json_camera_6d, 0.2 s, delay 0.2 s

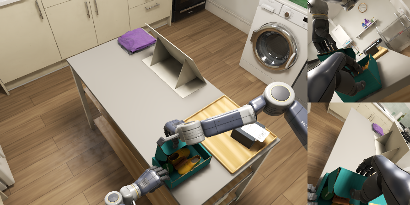R 73 157 1062, 0 65 76, -36 -71 61, 44, tips 15 17 124, 21 76 125, 4 76 126, -13 77 122, -27 79 109. L 43 332 1087, 55 16 82, -59 77 25, 20, tips 15 -31 124, 21 -66 126, 4 -68 125, -12 -63 121, -28 -65 109. Base. Camera 1111, 0 -65 -76
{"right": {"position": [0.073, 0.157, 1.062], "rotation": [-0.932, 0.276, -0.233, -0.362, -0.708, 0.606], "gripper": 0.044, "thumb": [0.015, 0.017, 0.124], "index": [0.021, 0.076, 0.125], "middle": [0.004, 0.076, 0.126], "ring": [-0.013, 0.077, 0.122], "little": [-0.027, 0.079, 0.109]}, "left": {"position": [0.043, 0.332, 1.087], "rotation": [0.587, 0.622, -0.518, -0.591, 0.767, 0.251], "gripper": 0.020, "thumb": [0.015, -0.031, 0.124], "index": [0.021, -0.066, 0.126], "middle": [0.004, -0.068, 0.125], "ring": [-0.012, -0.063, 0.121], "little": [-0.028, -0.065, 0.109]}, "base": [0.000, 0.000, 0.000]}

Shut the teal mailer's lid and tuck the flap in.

{"right": {"position": [0.072, 0.157, 1.064], "rotation": [-0.933, 0.277, -0.232, -0.361, -0.709, 0.605], "gripper": 0.042, "thumb": [0.015, 0.018, 0.124], "index": [0.021, 0.076, 0.125], "middle": [0.004, 0.076, 0.126], "ring": [-0.013, 0.076, 0.122], "little": [-0.027, 0.078, 0.110]}, "left": {"position": [0.041, 0.333, 1.083], "rotation": [0.587, 0.631, -0.507, -0.624, 0.752, 0.214], "gripper": 0.045, "thumb": [0.015, -0.017, 0.124], "index": [0.020, -0.078, 0.124], "middle": [0.004, -0.077, 0.125], "ring": [-0.012, -0.077, 0.121], "little": [-0.028, -0.078, 0.109]}, "base": [0.000, 0.000, 0.000]}
